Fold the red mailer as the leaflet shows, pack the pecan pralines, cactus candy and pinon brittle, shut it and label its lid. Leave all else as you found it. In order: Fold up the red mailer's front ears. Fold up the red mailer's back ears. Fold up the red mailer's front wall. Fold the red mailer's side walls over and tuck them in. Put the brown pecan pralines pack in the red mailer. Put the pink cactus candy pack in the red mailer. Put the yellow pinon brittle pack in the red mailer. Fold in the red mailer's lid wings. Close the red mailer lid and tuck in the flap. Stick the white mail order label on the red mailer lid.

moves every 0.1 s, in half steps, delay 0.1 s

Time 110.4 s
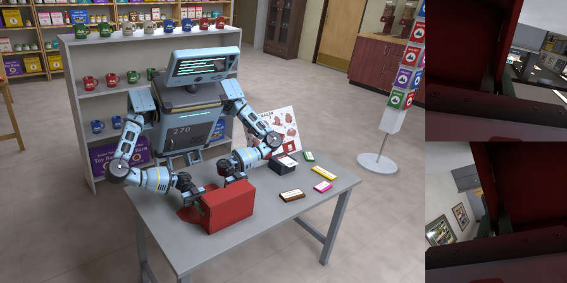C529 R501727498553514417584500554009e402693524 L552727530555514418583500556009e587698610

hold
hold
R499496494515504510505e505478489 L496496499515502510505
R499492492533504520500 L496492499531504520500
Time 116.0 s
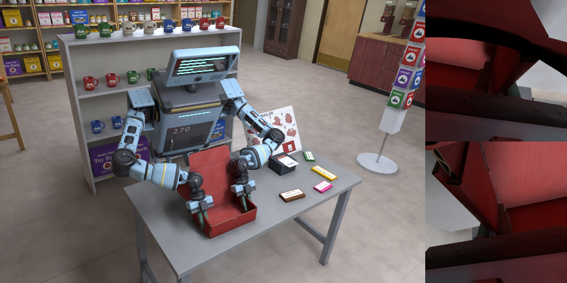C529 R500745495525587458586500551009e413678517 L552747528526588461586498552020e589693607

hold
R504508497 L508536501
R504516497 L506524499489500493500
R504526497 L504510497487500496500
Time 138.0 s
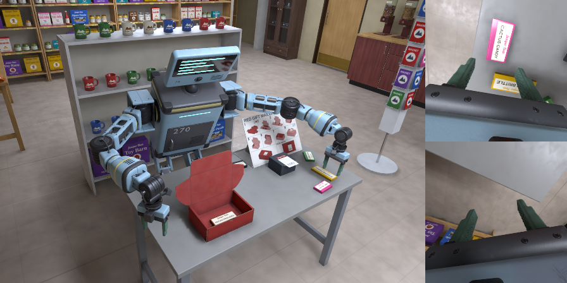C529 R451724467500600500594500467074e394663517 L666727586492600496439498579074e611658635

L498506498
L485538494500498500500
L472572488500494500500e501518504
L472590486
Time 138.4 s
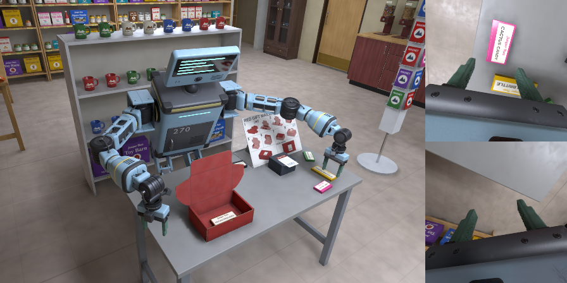C529 R451724467500600500594500467074e394663517 L664733585492600496438499579074e611660636

L478588487
L487566494500498500500
L496538497
L500516500
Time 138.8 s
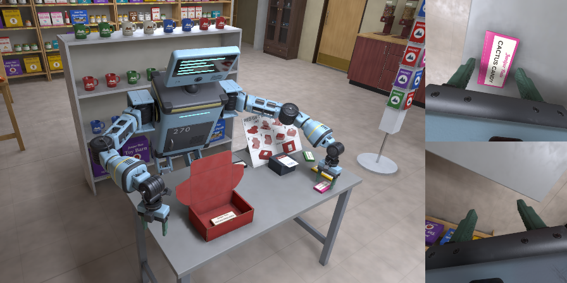C529 R451725467500600500594500467074e394663517 L660749583492600496437498577074e609666633

hold
L500500500
L500500500500500500496
hold
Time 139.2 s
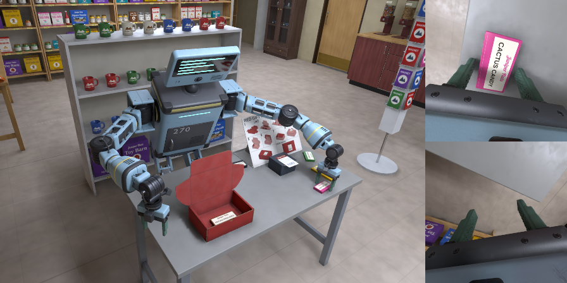C529 R451724467500600500594500467074e394663517 L660751583492600495436499577074e609668632

L500500500500500500496
hold
L500500500500500500496
hold
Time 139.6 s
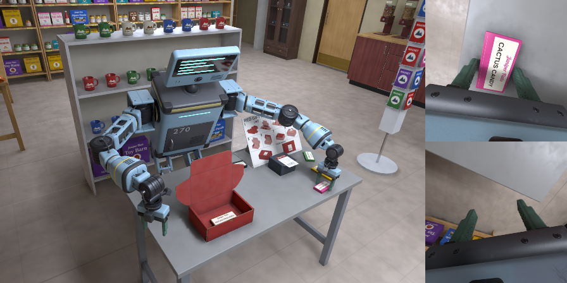C529 R451724467500600500594500467074e394663517 L660751583492600495436499577062e609668632

L500500500500500500496
hold
L500500500500500500496
hold
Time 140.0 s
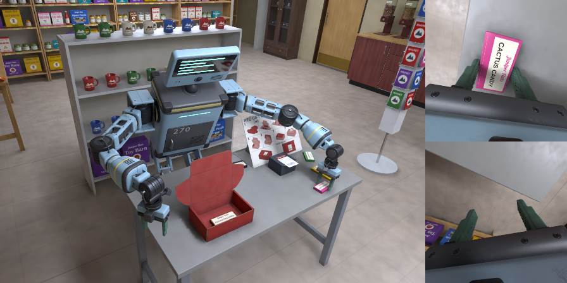C529 R451724467500600500594500467074e394663517 L660751583492600495436499577055e609668632

L500500500500500500496
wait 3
L485452492
L465406482
L435412466498502500500e512436545
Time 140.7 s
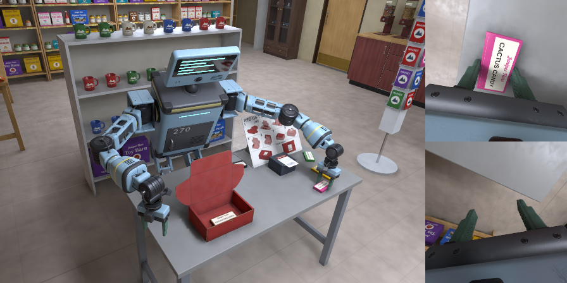C529 R451725467500600500594501467074e394663517 L659747582492600496436499577054e610665635

L404446450e506456527
L389472442500504502500e501470508
L387480439500504502500
L383484437500504502500
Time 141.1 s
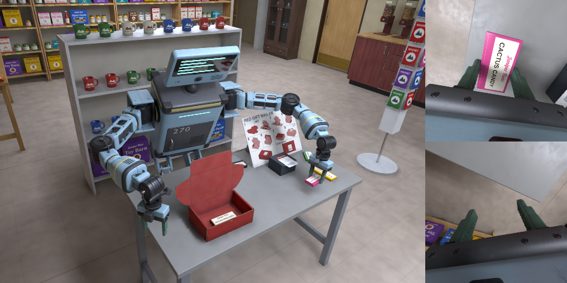C529 R451724467500600500594500467074e394663517 L640733573493600495438500578054e612654642

L385482439500504502500
L385484439e492484457
L387484439500504500500e489482447
L387482439e484480444
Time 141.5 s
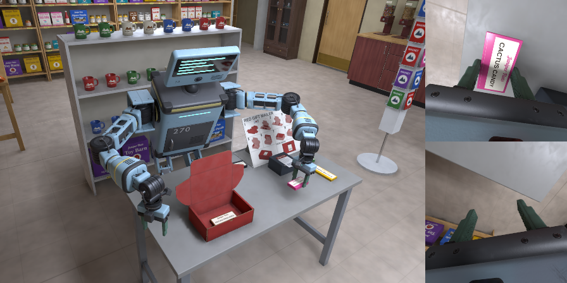C529 R451725467500600500594501467074e394663517 L611730558493600496440499580054e610650632

L387482441500504502500e479482436
L385482439e474484429
L385488441500504502500e470490427
L387484441e464488424
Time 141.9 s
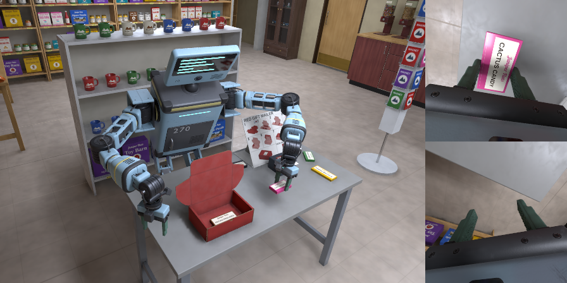C529 R451725467500600500594500467074e394663517 L589726546492600496442499581054e606647621

L387480439498504500500
L387490439500504500500
L387496439e440500417
L385498439500504500500e432502418
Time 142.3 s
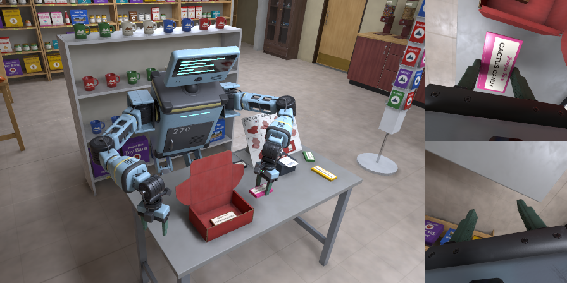C529 R451724467500600500594500467074e394663517 L564723533492600496444499583054e596646604

L387502441e427506423
L389514442500504502500e419512426
L397528443
L428564459498502500500
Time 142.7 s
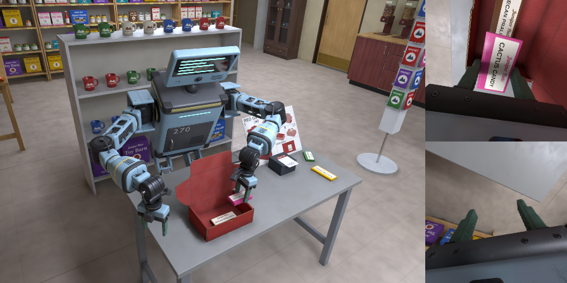C529 R451724467500600500594500467074e394663517 L535725518492600497447498585054e574649583

L463600479
L491594493e478554487
L502564500
L502528500
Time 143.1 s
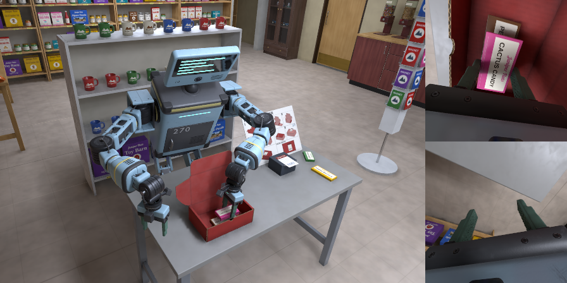C529 R451725467500600500594500467074e394663517 L527742514492600497447498585054e568659579

L502510502
hold
hold
hold
